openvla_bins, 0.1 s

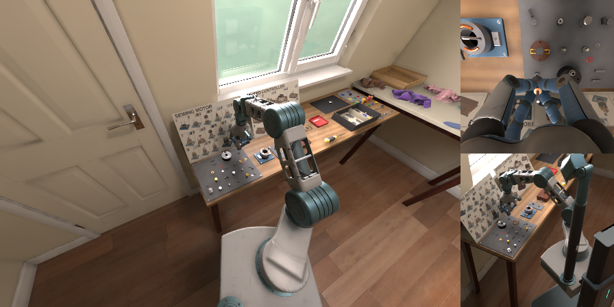R 56 -55 912, 0 64 76, -95 -24 20, 11, tips 0 -13 157, 14 0 157, 0 16 157, -15 0 157. Base. Head -1 50. Camera 1496, 0 -64 -77

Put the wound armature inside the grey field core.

130 122 121 128 128 128 0 128 128 128 128 128 128 128 128 128 128 128 128 128 128 128 128 128
